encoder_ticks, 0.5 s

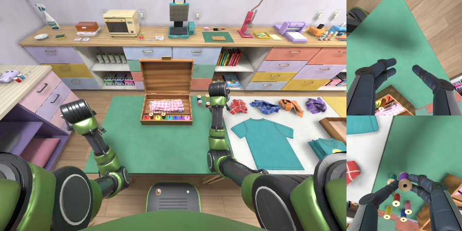R joints 0 21 107 -35 -103 -134, 581 -284 899, 1 0 -100, -48 88 0, 16, tips 0 -17 145, 12 17 146, -12 15 146. L joints 24 9 139 -16 -110 -167, 414 402 962, 0 0 -100, 67 74 0, 33, tips 0 26 145, 12 -25 146, -12 -24 146. Torso joints 538. Base. Head 0 55. Camera 106 0 1533, 57 0 -82, 0 -100 0
2049,2287,3263,1646,880,520,16,0,-17,145,12,17,146,-12,15,146,2325,2154,3626,1868,801,149,33,0,26,145,12,-25,146,-12,-24,146,538,0,0,2048,2047,2675

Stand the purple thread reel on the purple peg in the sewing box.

1961,2295,3331,1721,873,371,1,0,-8,142,12,9,143,-12,8,143,2325,2154,3626,1868,801,149,33,0,26,145,12,-25,146,-12,-24,146,538,0,0,2048,2046,2674
